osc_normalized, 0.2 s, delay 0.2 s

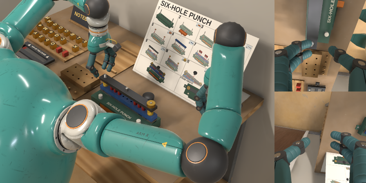R 382 -413 213, 0 0 -100, -25 97 0, 40, tips 0 -29 146, 12 28 146, -12 28 146. L 350 25 142, 0 0 -100, -99 -11 0, 32, tips 0 25 145, 12 -24 147, -12 -24 147. Base. Camera -308 -796 909, 55 54 -64, 71 -71 1

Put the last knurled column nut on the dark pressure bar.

[0.000, 0.000, 0.000, 0.000, 0.000, 0.000, 0.36, 0.000, 0.000, 0.000, 0.000, 0.000, 0.000, 0.000, 0.000, 0.000, -0.033, 0.303, -0.030, 0.007, -0.004, 0.158, 0.49, 0.000, 0.000, 0.000, 0.000, 0.000, 0.000, 0.000, 0.000, 0.000, 0.000, 0.000, 0.000]
